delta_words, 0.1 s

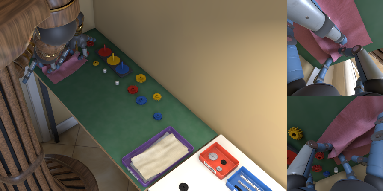R -337 1498 1603, -11 99 9, -79 -14 60, 34, tips 0 -26 176, 146 0 158, 0 27 179, -146 0 157. L -491 1495 1495, -11 99 8, 79 13 -59, 35, tips 0 27 178, 146 0 157, 0 -27 179, -144 0 159. Base. Camera 2297, 2 75 66, 100 -3 0

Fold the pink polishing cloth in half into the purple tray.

R right 4 down 4 near 8 tipaway 0 open 19t500485504i500500499m500506500r500500500 L down 2 near 1 tipaway 0 open 10t500507501i500500500m500495500r497500497 B500500500
